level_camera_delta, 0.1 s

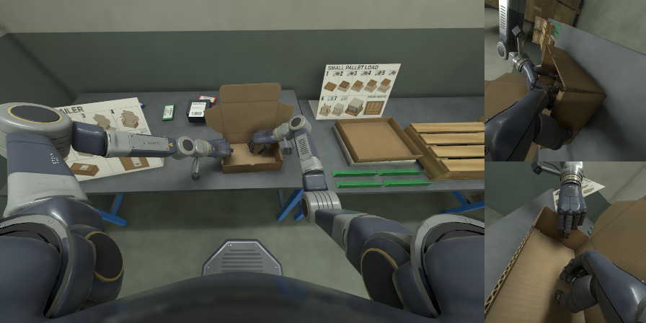R 68 626 461, -20 98 5, -96 -20 18, 21, tips 17 29 124, 21 64 126, 4 65 125, -13 66 121, -28 68 109. L -84 606 436, 1 83 55, -100 4 -5, 5, tips 13 -34 124, 22 -53 122, 6 -53 121, -10 -44 55, -22 -42 51. Base. Head 0 57. Camera 647, 0 84 54, 100 0 0

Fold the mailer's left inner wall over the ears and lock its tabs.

R500514497499500500514t501486502i500500500m500500500r500500500l500500500 L502498498490506487496t506470487i499506497m500505498r500500501l501500500 B500500500
